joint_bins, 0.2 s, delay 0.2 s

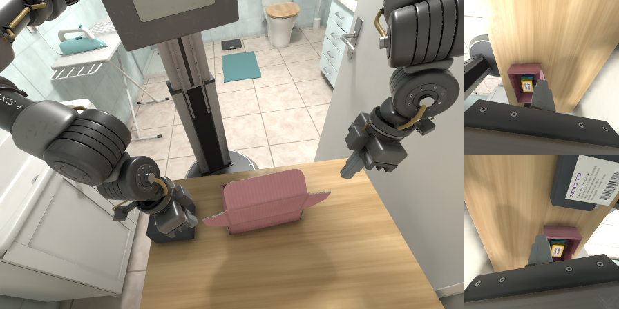R joints 85 24 -110 80 -55 5 52, 586 -159 170, 4 24 -97, -99 -8 -6, 0. L joints 92 16 -119 55 -59 30 19, 653 201 228, -5 -25 -97, 90 -42 7, 0. Torso joints 875. Base. Camera 835 -93 645, -63 15 -76, 36 92 -12

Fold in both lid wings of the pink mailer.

128 128 128 129 128 128 128 0 122 125 126 120 132 129 126 0 128 128 128 128
